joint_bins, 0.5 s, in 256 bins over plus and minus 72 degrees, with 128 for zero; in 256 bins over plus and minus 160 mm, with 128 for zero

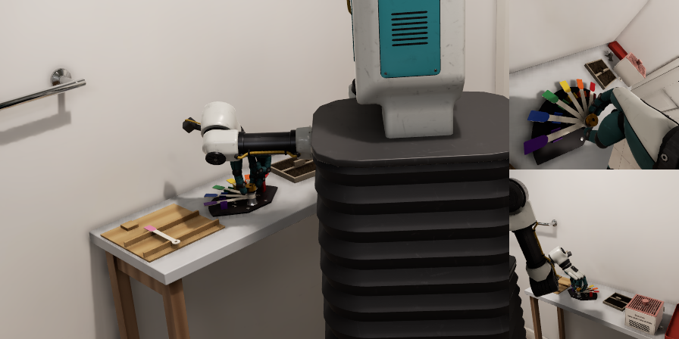R joints 4 12 87 -21 -108 113, 324 -414 51, 0 0 -100, -49 -87 0, 32, tips 15 24 124, 24 70 125, 6 71 125, -10 40 62, -21 39 56. Torso joints 445. Base. Camera 81 1389 840, 12 -92 -38, -99 -9 -9

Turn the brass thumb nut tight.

98 137 156 133 178 66 83 128 128 128 128 128 128 128 128 128 128 128 130 128 128 129 128 128 128 128
